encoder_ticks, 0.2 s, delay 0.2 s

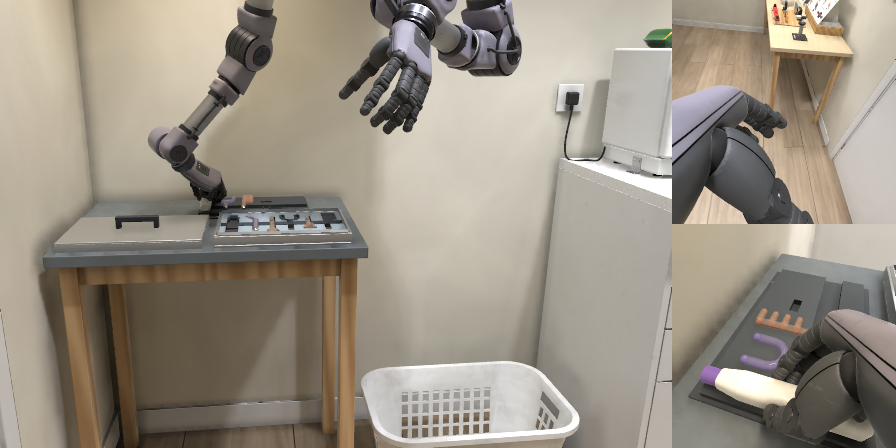R joints -7 23 46 21 -83 -145, 48 -538 38, -25 -44 -86, -76 64 -10, 23, tips 15 28 124, 22 65 125, 5 66 125, -11 40 60, -27 38 55. L joints -27 3 136 -10 -65 80, 370 293 369, 50 -42 -76, -49 -86 16, 96, tips 15 12 123, 26 -105 124, 5 -106 125, -16 -106 122, -40 -102 103. Torso joints 737. Base. Camera 1023 855 439, -71 -65 -28, -68 73 1
1964,2309,2570,2283,1103,394,23,15,28,124,22,65,125,5,66,125,-11,40,60,-27,38,55,1742,2078,3595,1931,1308,2955,96,15,12,123,26,-105,124,5,-106,125,-16,-106,122,-40,-102,103,737,0,0,2048

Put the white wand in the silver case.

1903,2315,2707,2300,1032,437,8,17,43,119,21,56,123,5,59,122,-11,41,56,-27,39,53,1742,2080,3595,1932,1308,2957,96,15,12,123,26,-105,124,5,-106,125,-16,-106,122,-40,-102,103,737,0,0,2048
